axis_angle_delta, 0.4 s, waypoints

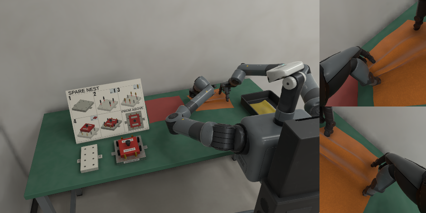R 717 -50 837, 2 0 -100, 100 9 2, 52, tips 17 0 125, 28 93 127, 6 44 67, -13 41 60. L 704 148 837, 1 0 -100, -100 -10 -1, 32, tips 17 -13 125, 26 -79 126, 6 -44 71, -13 -41 64. Base. Camera -635 560 1778, 81 -10 -58, -16 -99 -6

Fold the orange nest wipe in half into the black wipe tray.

right position: 0.0 0.0 -0.2; rotation: -0.82 0.57 -0.07 0.1; gripper: 7.5; thumb: 0.1 -1.6 -0.4; index: 0.1 1.3 -0.3; middle: 0.0 0.0 0.7; ring: 0.0 -0.1 0.6
left position: 0.1 0.1 -0.3; rotation: 0.28 0.96 0.07 0.2; gripper: 7.9; thumb: 0.0 3.1 -0.5; index: 0.3 -3.4 -0.5; middle: 0.0 0.0 0.4; ring: 0.0 0.0 0.3
base: 0.0 0.0 0.0
